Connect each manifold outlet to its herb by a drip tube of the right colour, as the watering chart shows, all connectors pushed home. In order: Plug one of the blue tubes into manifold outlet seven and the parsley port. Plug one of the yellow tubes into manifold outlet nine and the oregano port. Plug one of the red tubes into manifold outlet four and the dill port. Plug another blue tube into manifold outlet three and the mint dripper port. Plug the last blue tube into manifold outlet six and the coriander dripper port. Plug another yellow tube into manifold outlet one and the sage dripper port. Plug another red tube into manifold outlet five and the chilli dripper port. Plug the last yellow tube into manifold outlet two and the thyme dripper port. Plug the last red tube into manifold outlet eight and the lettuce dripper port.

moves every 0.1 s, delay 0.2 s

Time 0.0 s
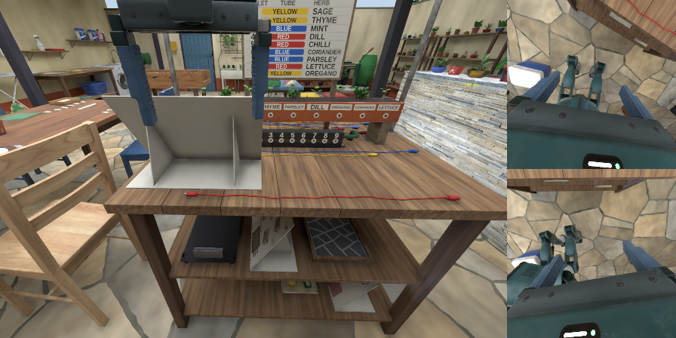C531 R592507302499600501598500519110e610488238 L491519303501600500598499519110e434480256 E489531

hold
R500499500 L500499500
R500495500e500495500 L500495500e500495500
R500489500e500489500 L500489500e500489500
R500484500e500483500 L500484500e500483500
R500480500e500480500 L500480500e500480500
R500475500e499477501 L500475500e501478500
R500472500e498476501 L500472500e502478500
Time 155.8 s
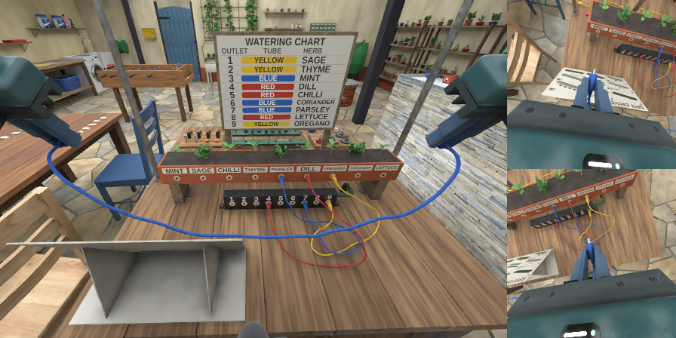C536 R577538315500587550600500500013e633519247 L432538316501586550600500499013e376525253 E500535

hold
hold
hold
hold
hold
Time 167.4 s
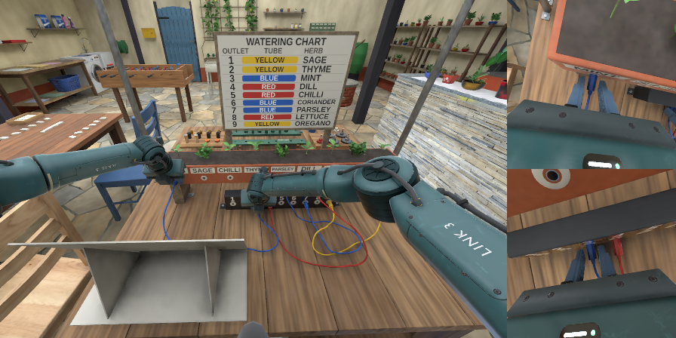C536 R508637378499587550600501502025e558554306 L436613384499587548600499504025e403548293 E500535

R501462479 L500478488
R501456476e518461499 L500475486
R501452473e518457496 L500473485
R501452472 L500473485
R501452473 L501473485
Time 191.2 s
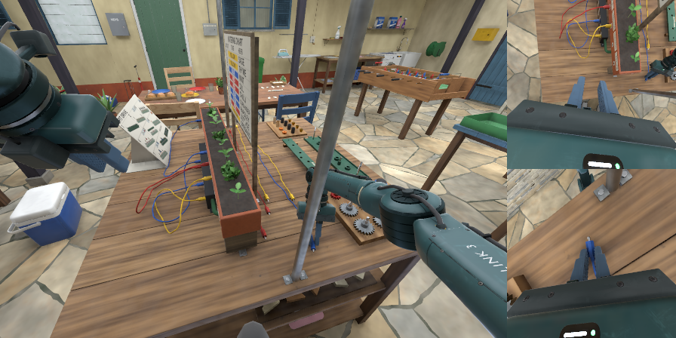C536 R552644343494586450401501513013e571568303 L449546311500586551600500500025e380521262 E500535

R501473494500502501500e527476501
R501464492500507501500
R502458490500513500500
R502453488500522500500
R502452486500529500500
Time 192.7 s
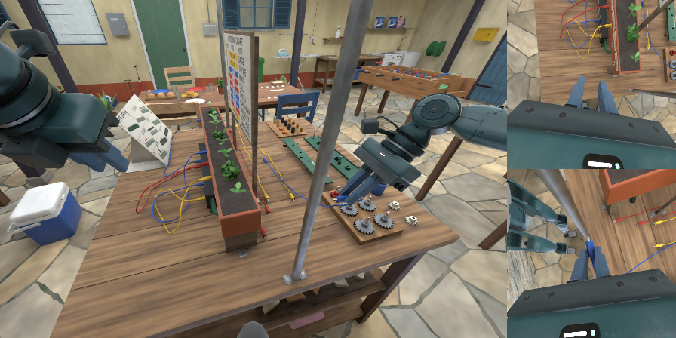C536 R555576326445583496488497599013e627534269 L449546311500586551600500500025e380521262 E500535

R505438491501536509500e512497466
R506436493503534510500
R505435495506532511500
R504434498508529511500
R503432500511526512500
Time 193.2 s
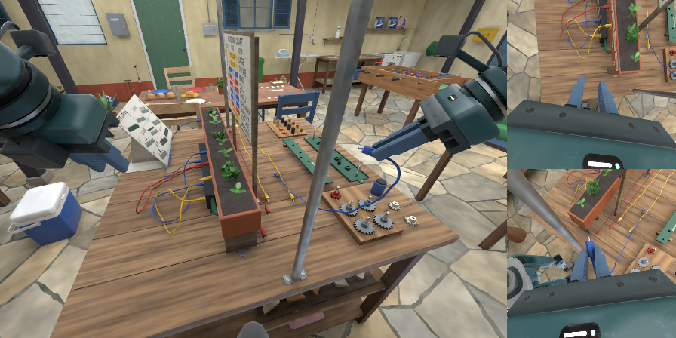C536 R558543321442573536550497587013e635531250 L449546311500586551600500500025e380521262 E500535

R503431502514524512500e499487493
R504430502516524512500
R505430502516523511500
R505432501515522511500
R505436501514521511500e490473503
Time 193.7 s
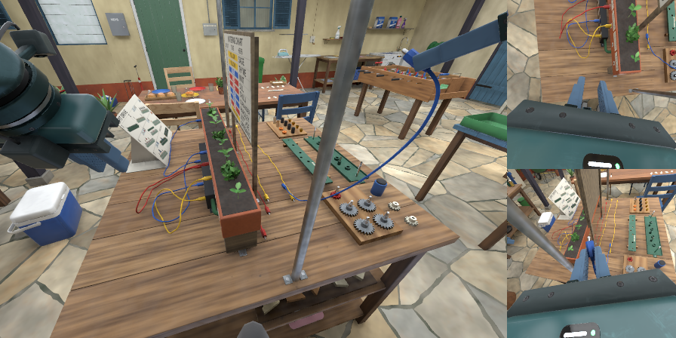C536 R560507321455548575584495554013e635526245 L449546311500586551600500500025e380521262 E500535

R504444501514517509500
R503452500512513507500
R502462501510509505500
R502469501509507503500
R502474501509505501500
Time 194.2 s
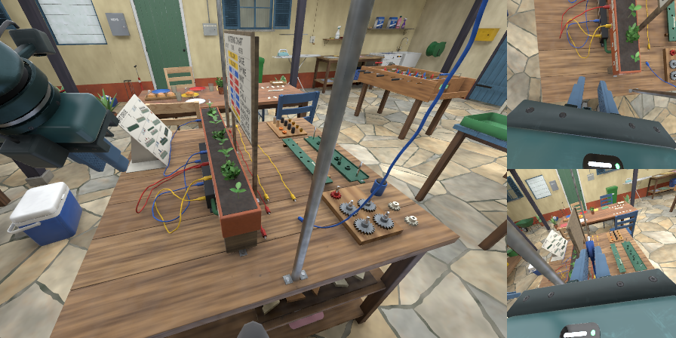C536 R562477321475522594597500526013e630514247 L449546311500586551600500500025e380521262 E500535

R501474500508504501500
R501474500508504502500
R501474501508504502500
R501473501509503502500
R501469500510503502500
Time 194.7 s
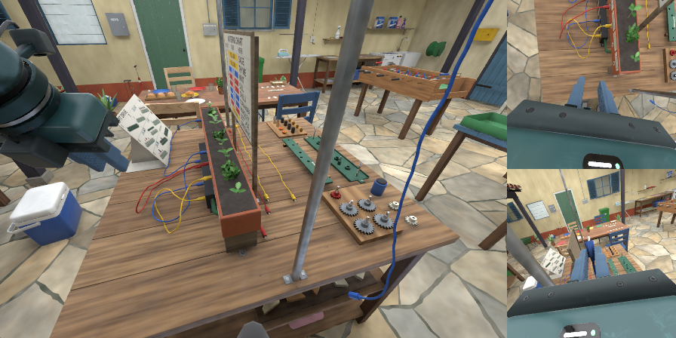C536 R563463321483507598599500517013e627508248 L449546311500586551600500500025e380521262 E500535

R501461500513503502500
R500453500515502502500
R500450500516501502500
R500452500516501502500
R500462499513501501500
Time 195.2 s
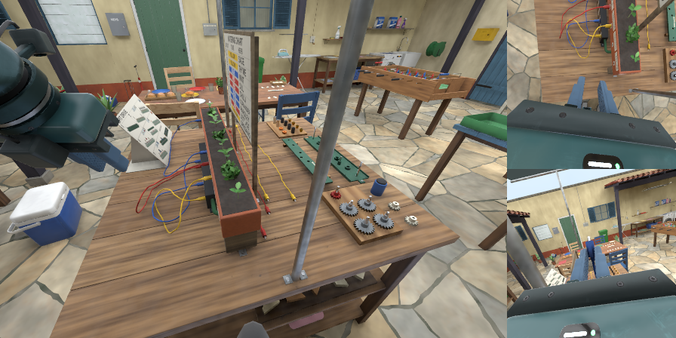C536 R564443321488485598599501512013e624503251 L449546311500586551600500500025e380521262 E500535

R500475499509500501500
R500487499
hold
R500500500501500500500
hold
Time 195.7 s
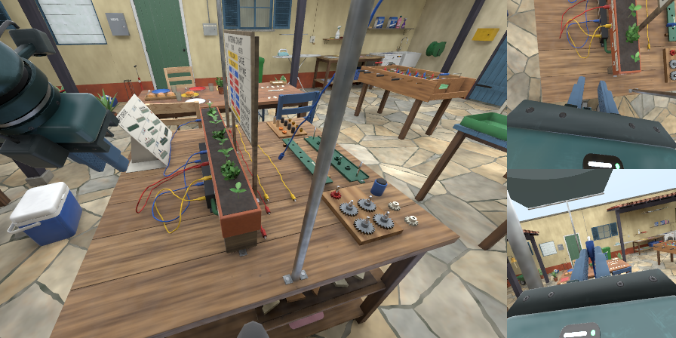C536 R564429321489469595599500512013e620500254 L449546311500586551600500500025e380521262 E500535

hold
R501500500
hold
B499501498
B497504494
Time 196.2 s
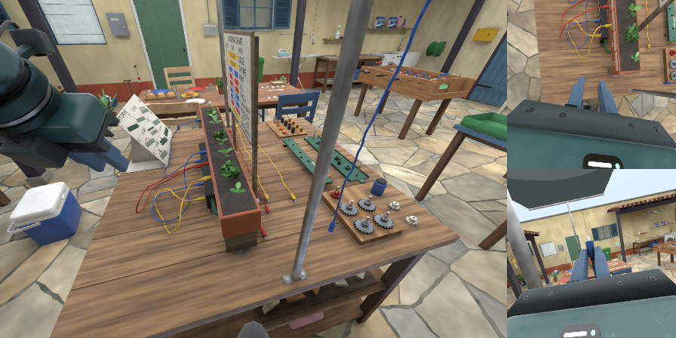C536 R564429321489469594599500512013e620500254 L449546311500586551600500500025e380521262 E500535

B493509488
B490513482
B486517477
B484521472
B481524466
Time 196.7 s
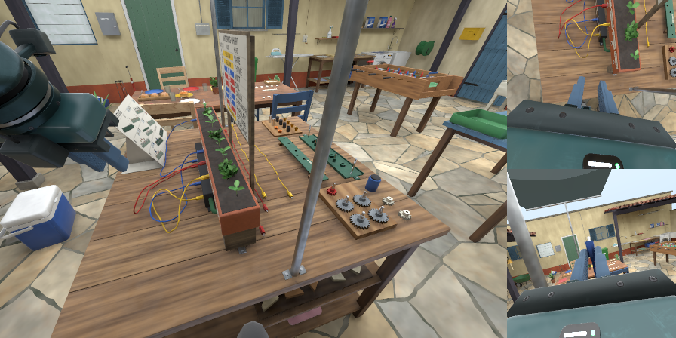C536 R564429321489469594599500512013e621500255 L449546311500586551600500500025e381521262 E500535

B479527461
B477531457
B475534454
B473536451
B472538448
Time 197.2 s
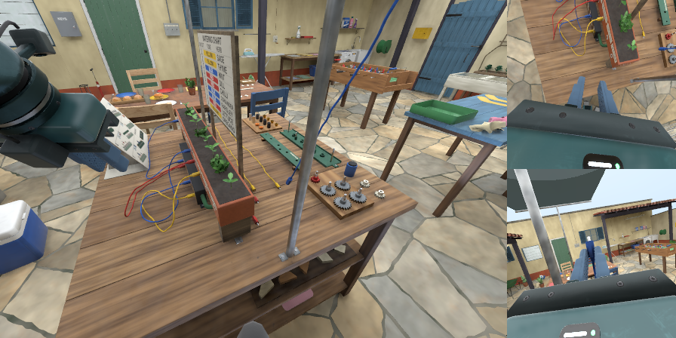C536 R564429321489469594599500512013e621500257 L449546311500586551600500500025e381521261 E500535

B471539446
B470541444
B469541443
B469542443
B470542443
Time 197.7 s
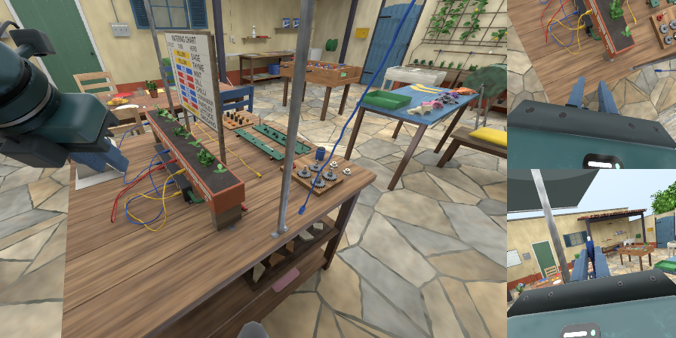C536 R564429321489469594599500512013e621500258 L449546311500586551600500500025e381521261 E500535

B470541443
B471540445
B471538447
R500500500 B473537450
B474534453
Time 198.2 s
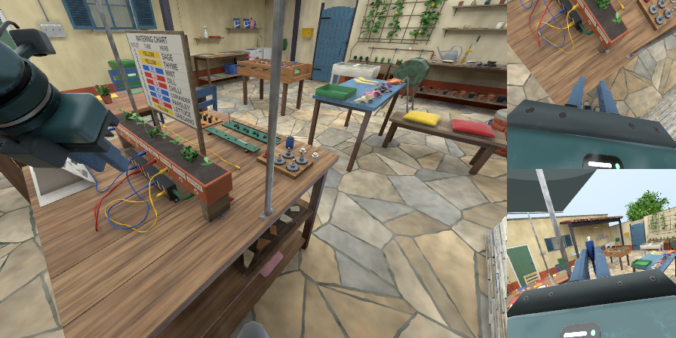C536 R564429321489469594599500512013e621500257 L449546311500586551600500500025e381521262 E500535

B476532457
B478528460
B481525464
B484521470
B486518475
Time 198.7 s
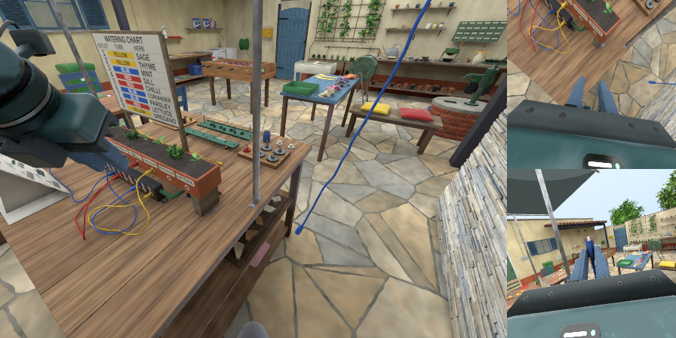C536 R564429321489469594599500512013e621500256 L449546311500586551600500500025e381521262 E500535

B489514481
B492510486
B496506492
hold
hold
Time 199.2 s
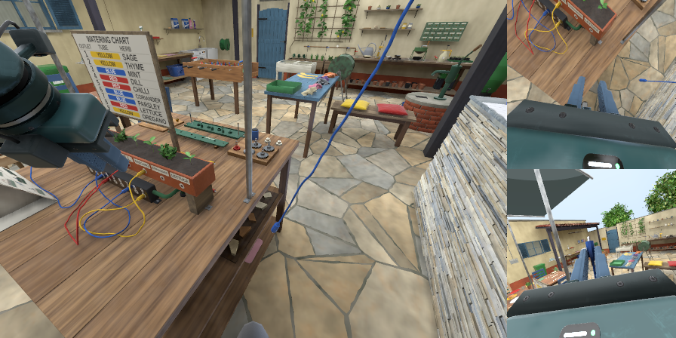C536 R564429321489469594599500512013e621500255 L449546311500586551600500500025e381521262 E500535

hold
hold
hold
hold
hold
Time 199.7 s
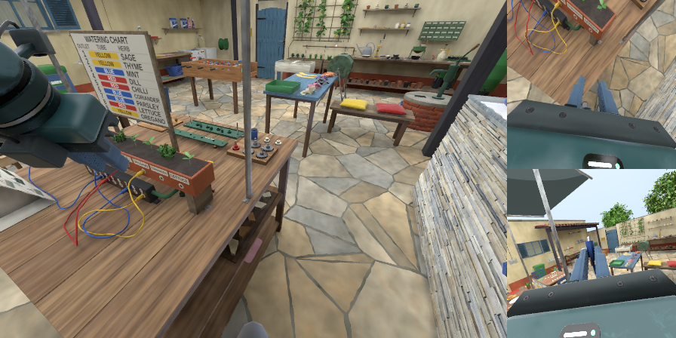C536 R564429321489469594599500512013e620500254 L449546311500586551600500500025e380521262 E500535

hold
hold
hold
L505505501497498499515
L512511501494495498500
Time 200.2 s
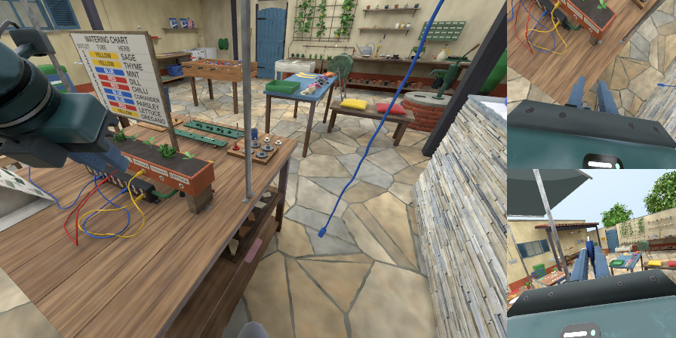C536 R564429321489469594599500512013e620500254 L449546311500586551600500500025e380521262 E500535

L522520503490491497500
L530528504485488495500
L539536505481485493500
L544541505478483492500e536500542
L547543505477482492500e538505541
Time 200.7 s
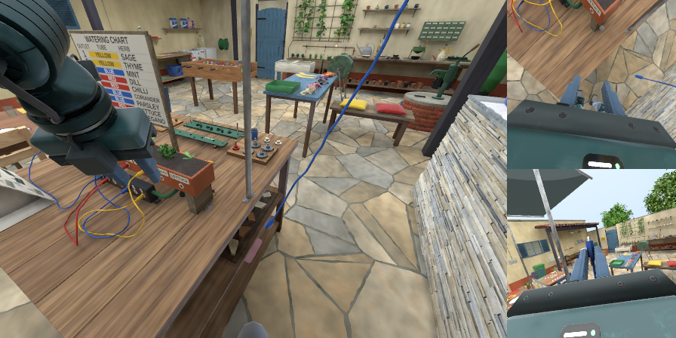C536 R564429321489469594599500512013e620500254 L459555312499594534599495515040e387518272 E500535

L548542505477481492500
L549541504477481492500
L550540504478481491500
L551539505479482488500
L553537505481482485500e525533519
